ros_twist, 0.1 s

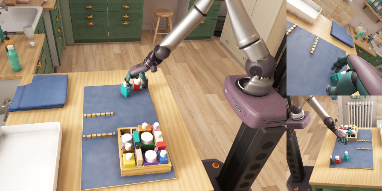R 534 -234 136, 0 -1 -100, 96 -28 1, 43, tips 15 18 125, 24 76 125, 7 75 125, -10 40 66, -22 39 59. Base. Camera 707 745 872, -17 -76 -63, -98 17 6

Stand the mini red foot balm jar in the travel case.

twist: {linear: {x: -0.050, y: -0.225, z: -0.002}, angular: {x: -0.01, y: 0.00, z: 0.28}}
gripper: {position: 0.042}
thumb: {thumb_x: 0.000, thumb_y: 0.000, thumb_z: 0.000}
index: {index_x: 0.000, index_y: 0.000, index_z: 0.000}
middle: {middle_x: 0.000, middle_y: 0.000, middle_z: 0.000}
ring: {ring_x: 0.000, ring_y: 0.000, ring_z: 0.000}
little: {little_x: 0.000, little_y: 0.000, little_z: 0.000}
cmd_vel: {linear: {x: 0.000, y: 0.000}, angular: {z: 0.00}}
